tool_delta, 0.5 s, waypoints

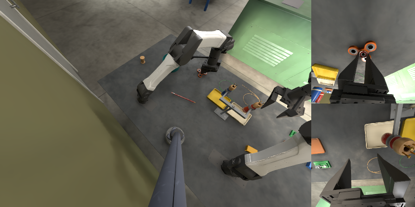R 586 500 172, -4 100 -6, -75 1 66, 75. L 340 600 518, 18 98 -12, 54 1 84, 21. Camera 622, 0 92 40, 100 0 0

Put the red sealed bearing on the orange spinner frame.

R500500500 L501500500500501500515
